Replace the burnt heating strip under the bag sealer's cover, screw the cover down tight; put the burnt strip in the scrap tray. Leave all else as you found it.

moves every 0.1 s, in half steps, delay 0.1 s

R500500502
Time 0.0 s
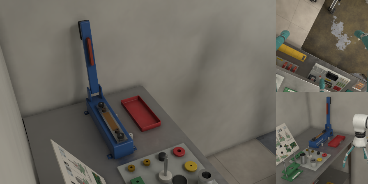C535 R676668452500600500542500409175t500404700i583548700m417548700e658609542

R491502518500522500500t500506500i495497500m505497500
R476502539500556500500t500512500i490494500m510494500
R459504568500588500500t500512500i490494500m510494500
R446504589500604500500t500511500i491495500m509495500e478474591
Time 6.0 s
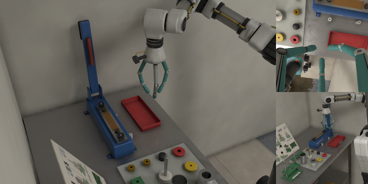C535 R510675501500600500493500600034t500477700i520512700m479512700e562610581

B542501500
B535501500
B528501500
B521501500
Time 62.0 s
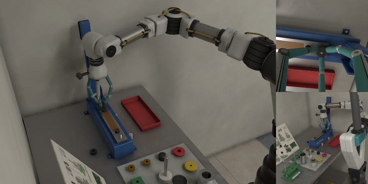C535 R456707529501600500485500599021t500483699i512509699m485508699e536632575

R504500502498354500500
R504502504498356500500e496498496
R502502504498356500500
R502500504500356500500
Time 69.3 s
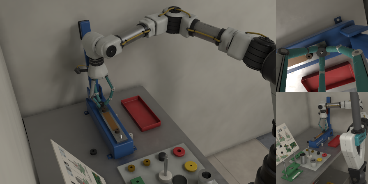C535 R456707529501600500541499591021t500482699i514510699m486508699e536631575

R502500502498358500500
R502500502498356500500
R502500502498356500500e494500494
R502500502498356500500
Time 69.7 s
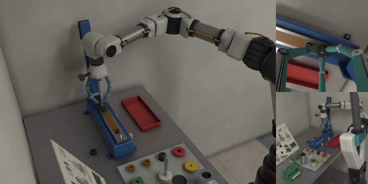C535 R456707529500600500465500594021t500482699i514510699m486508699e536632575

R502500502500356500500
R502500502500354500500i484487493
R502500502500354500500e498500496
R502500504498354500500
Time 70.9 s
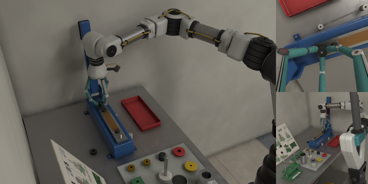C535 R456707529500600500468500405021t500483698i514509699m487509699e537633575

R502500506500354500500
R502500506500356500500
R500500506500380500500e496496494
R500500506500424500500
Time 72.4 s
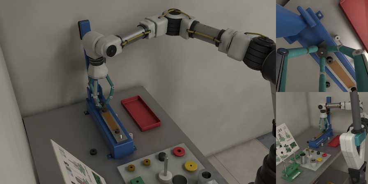C535 R456707529500600500574500433026t500481699i516511700m484511700e536634575

Rt500499500
hold
Ri502501499m498501499
R502502502500506500500t500499501m498501500
R502500502500544500500t500498501
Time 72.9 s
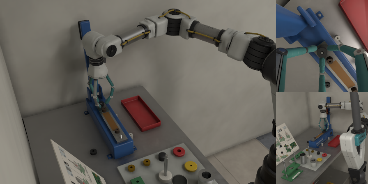C535 R456707529500600500574500433031t500479699i519512699m481511699e536634575

R502498502500586500500i501500500
R502498502500618500500
R500498504500632500500e496494494
R500500504500638500500
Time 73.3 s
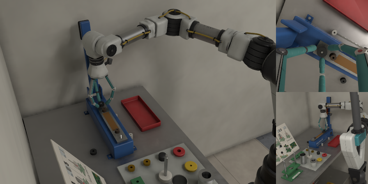C535 R456706529500600500536500407034t500477700i520512699m480512700e536634575

R500500502500638500500
R502500502500638500500e496492494
R502502502500638500500
R502504502500640500500
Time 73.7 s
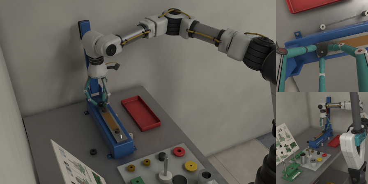C535 R456706529501600500459500409034t500477700i520512699m480512700e536633575

R502508502500632500500
R500508502500596500500
hold
R500502504500520500500
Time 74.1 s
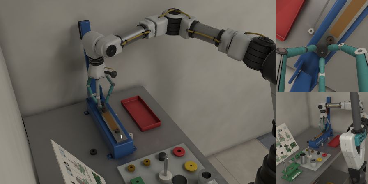C535 R456707529501600500411501454034t500477700i520512699m480512700e536633575

hold
hold
R502502502
Rt500505500i497498501m504497500
hold
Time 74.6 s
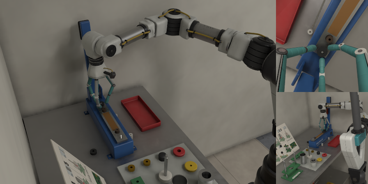C535 R456707529501600500409501458034t500477700i520512699m480512700e536633575

Rt500506500i496498500m505497500
Rt500506500i495497500m505498500
Rt500501500i495497500m501500500
Rt500504498i496498498m505497498
Rt500512496i487493495m514492495
Rt500516494i483490492m519489492
R500500502500478500500t500515495i483490493m518490493
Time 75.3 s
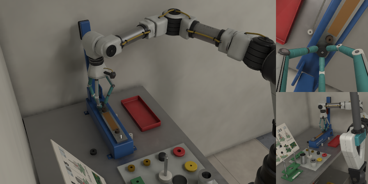C535 R456707529501600500409501458022t500483699i516509699m485508700e536633575

R500500502500436500500e494494492
R500500502500396500500
R500498502498372500500
R502498502498364500500e496502496
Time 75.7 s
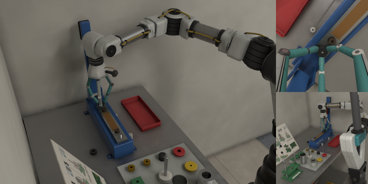C535 R456707529501600501424501434021t500484699i515510699m485507699e536633575

R502498502498362500500
R502498502498362500500i484489493m518492493e498496496
R502496502498360500500i483487493m520491493
R502496502500360500500t500516494i480486491m522489491
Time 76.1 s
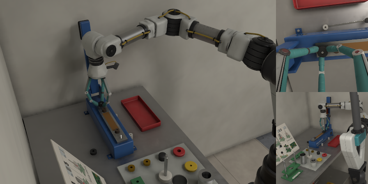C535 R456707529501600500492500400021t500484699i515510699m485508699e536634575

R502500502500360500500t500518494i477486490m524488490
R502502502500384500500t500519493i476485489m525487489e498498496
R502502502500426500500
hold
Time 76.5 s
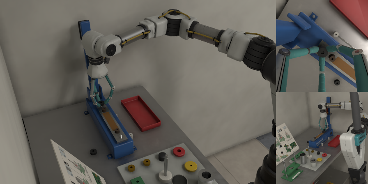C535 R456706529501600500564500423020t500485699i515509699m486508699e536634575

hold
hold
hold
R504492504t500518494i477485490m525488490
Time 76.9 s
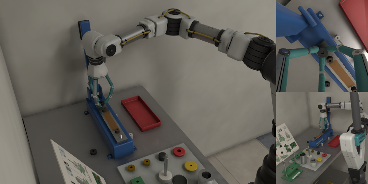C535 R456706529500600501575500433020t500485699i515509699m486508699e536633575

R504482504t500517494i478485490m524489490
R502472504
R500466500498504500500t500516495i479486491m523489491
R490460492500516500500
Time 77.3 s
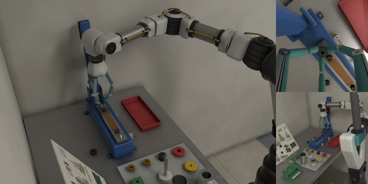C535 R456703529500600501574500433020t500485699i516509699m486508699e536633575

R477462477500532500500t500513496i482488493m519491493
R456478454500548500500t500510497i485490494m515493494
R437500433500556500500i485491494
R426526420500560500500i484491494
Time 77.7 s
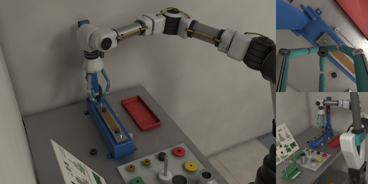C535 R451698524501600500561500421021t500484699i517509699m486509699e533631570

R422548416500562500500i483491494m514492495e442506369
R433578429500562502500
R450600448502562502500
R471610471500562502500t500512497i481489493m517491494
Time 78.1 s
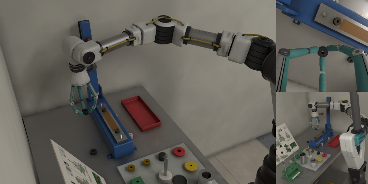C535 R439706511501600500530500404021t500484699i516509699m486509699e524631551

R485606487500562502500t500510497i483490493m515492494
R494588498500556502500
R500570500500548502500i483491494m514492495
R502550502500532502500
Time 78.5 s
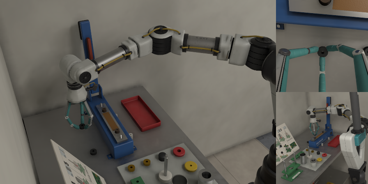C535 R436723508501600500496500400021t500484699i516509699m486509699e521639544

R502534502
Re496502490
hold
hold
